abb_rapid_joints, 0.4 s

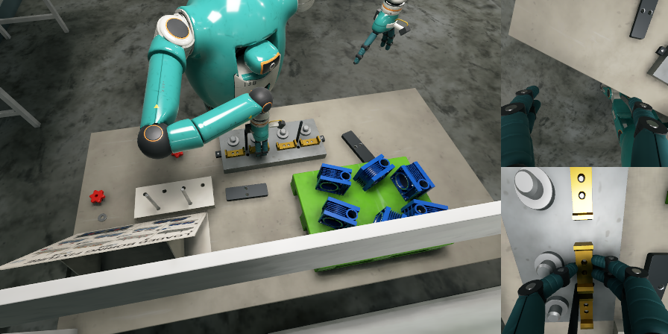R joints 74 55 -68 130 77 -90 114, 324 -126 54, 0 0 -100, 92 -39 0, 19, tips 0 -18 145, 12 18 146, -12 17 146. L joints 88 113 -68 130 -70 86 -51, 306 380 221, 0 1 -100, 1 -100 -1, 126, tips 0 75 145, 12 -74 147, -12 -74 147. Torso joints 471. Base. Camera 749 -436 822, -42 27 -87, 56 83 -1
T_ROB_R: MoveAbsJ [74.3,54.8,-68.4,130.5,76.5,-89.8,113.5], vmax, fine, tool0;
T_ROB_R: g_MoveTo 18.7;
T_ROB_R: Set_thumb [0.0,-18.4,144.6];
T_ROB_R: Set_index [11.5,17.6,146.0];
T_ROB_R: Set_middle [-11.5,17.3,146.3];
T_ROB_L: MoveAbsJ [88.0,113.0,-67.6,130.2,-69.9,86.1,-51.0], vmax, fine, tool0;
T_ROB_L: g_MoveTo 126.1;
T_ROB_L: Set_thumb [0.0,75.1,145.4];
T_ROB_L: Set_index [11.5,-74.1,146.5];
T_ROB_L: Set_middle [-11.5,-74.1,146.5];
Set_torso [470.6];
Set_base [0.0,0.0,0.0];

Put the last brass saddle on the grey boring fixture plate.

T_ROB_R: MoveAbsJ [73.6,54.4,-69.0,130.0,75.3,-89.4,113.3], vmax, fine, tool0;
T_ROB_R: g_MoveTo 4.0;
T_ROB_R: Set_thumb [0.0,-12.9,142.6];
T_ROB_R: Set_index [11.5,13.1,144.5];
T_ROB_R: Set_middle [-11.5,12.1,144.6];
